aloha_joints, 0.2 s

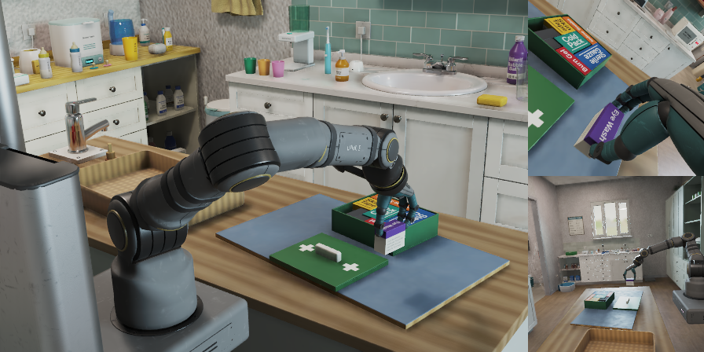R joints 105 53 85 112 -56 36 14, 445 -216 140, 2 15 -99, 98 -19 -1, 52, tips 13 7 105, 18 72 105, 3 72 105. Torso joints 577. Base. Camera -587 -741 657, 74 58 -34, 61 -79 -3
[1.829, 0.921, 1.485, 1.959, -0.978, 0.627, 0.250, 0.65, 0.013, 0.007, 0.105, 0.018, 0.072, 0.105, 0.003, 0.072, 0.105, 0.577, 0.000, 0.000, 0.000]

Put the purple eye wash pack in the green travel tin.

[1.623, 0.836, 1.404, 1.924, -1.003, 0.570, 0.422, 0.47, 0.013, 0.012, 0.104, 0.018, 0.070, 0.106, 0.003, 0.069, 0.105, 0.576, 0.000, 0.000, 0.000]
